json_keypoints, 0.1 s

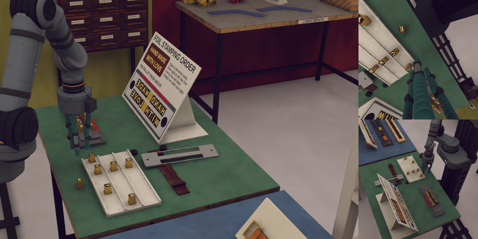R 335 82 60, 0 0 -100, -100 -10 0, 36. Base. Camera 80 -1230 853, 37 81 -47, 91 -40 2
{"arm": {"points": [334.2, 81.6, 180.2, 362.4, 84.6, 60.3, 307.0, 79.1, 60.1]}, "base": [0.0, 0.0, 0.000]}

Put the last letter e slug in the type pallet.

{"arm": {"points": [325.0, 20.8, 180.4, 351.6, 14.4, 60.3, 297.0, 25.3, 60.6]}, "base": [0.0, 0.2, 0.000]}
